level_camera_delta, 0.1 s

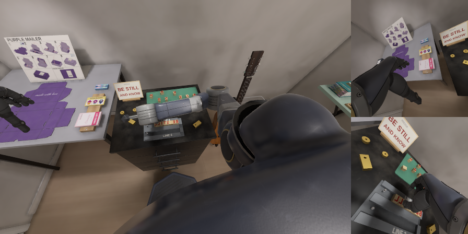R -103 553 349, 14 99 2, -14 0 99, 18, tips 15 24 125, 16 71 126, 6 43 71, -10 40 62, -22 40 57. L -470 306 207, 0 100 0, 51 0 -86, 96, tips 15 12 123, 21 -106 124, 4 -106 125, -13 -107 122, -28 -104 102. Base. Head -31 57. Camera 1447, 0 84 54, 100 0 0

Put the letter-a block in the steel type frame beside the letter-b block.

R527496536500499505499t500500500i500499500m500500502r500500502l501500502 L501500500500500500500 B500500500
